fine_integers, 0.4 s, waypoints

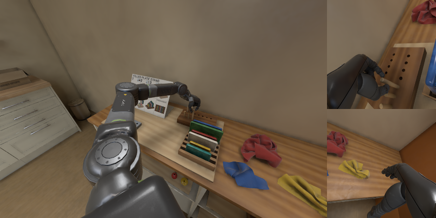R 503 -189 312, 0 0 -100, 100 0 0, 96, tips 15 -12 123, 21 106 124, 4 106 125, -13 107 122, -28 104 102. L 539 507 142, 10 0 -100, -98 18 -9, 11, tips 16 -28 124, 17 -63 125, 7 -44 66, -10 -42 57, -22 -41 52. Base. Head 60 36. Camera 46 77 612, 40 70 -59, 86 -51 -2
50292,-18905,31224,-22202,-22201,45,9600,1495,-1202,12307,2112,10564,12424,395,10632,12533,-1255,10668,12163,-2815,10435,10223,53893,50716,14206,-19655,23505,-882,1056,1642,-2813,12406,1662,-6333,12520,656,-4405,6615,-994,-4203,5729,-2239,-4060,5156,0,0,0,10408,6251

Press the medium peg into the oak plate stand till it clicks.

50281,-18913,31225,-22207,-22209,28,9600,1492,-1200,12307,2112,10562,12425,393,10631,12533,-1256,10666,12164,-2815,10434,10224,53948,50734,15674,-19654,23503,-882,1009,1521,-2896,12406,1550,-6443,12521,656,-4468,7102,-992,-4063,6536,-2139,-3942,5824,-7,22,1,10406,6251
